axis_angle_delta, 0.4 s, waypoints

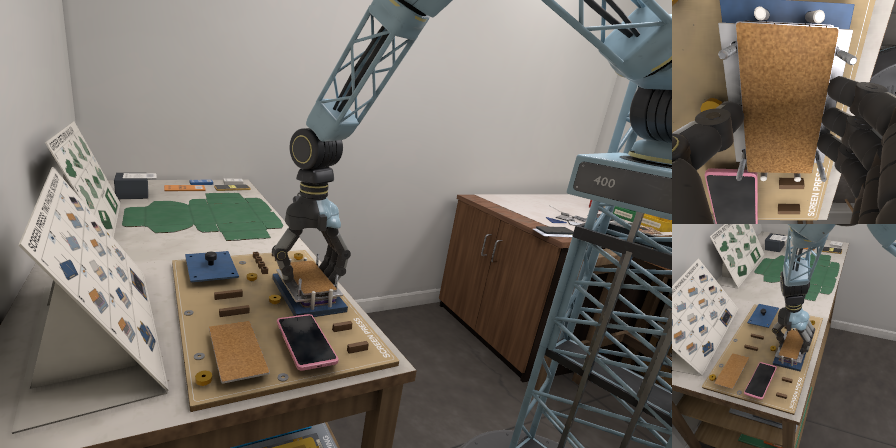R 553 -446 71, -2 0 -100, -97 22 2, 72, tips 0 -49 176, 30 46 178, 0 46 178, -30 46 178. Camera 1022 241 472, -58 -75 -32, -81 58 9

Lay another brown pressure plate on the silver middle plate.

position: -0.1 0.0 -0.1; gripper: 7.4; thumb: 0.0 -0.1 0.0; index: 0.0 0.1 0.0; middle: 0.0 0.1 0.0; ring: 0.0 0.1 0.1
